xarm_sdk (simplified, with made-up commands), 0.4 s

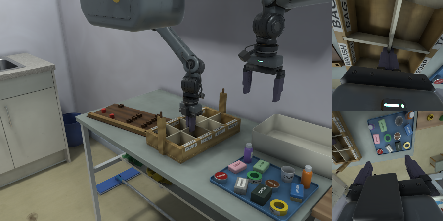R 260 -294 337, 0 0 -100, 0 -100 0, 94. L 322 67 61, 0 0 -100, -1 -100 0, 5. Base. Camera -539 -743 666, 61 69 -40, 74 -67 -3
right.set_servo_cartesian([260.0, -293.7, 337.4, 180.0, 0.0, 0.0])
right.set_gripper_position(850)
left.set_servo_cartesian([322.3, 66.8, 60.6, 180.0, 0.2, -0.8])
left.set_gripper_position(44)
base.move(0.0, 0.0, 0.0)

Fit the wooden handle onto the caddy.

right.set_servo_cartesian([259.6, -293.8, 337.5, 180.0, 0.0, 0.0])
left.set_servo_cartesian([322.2, 66.9, 59.4, 180.0, 0.1, -0.8])
left.set_gripper_position(134)
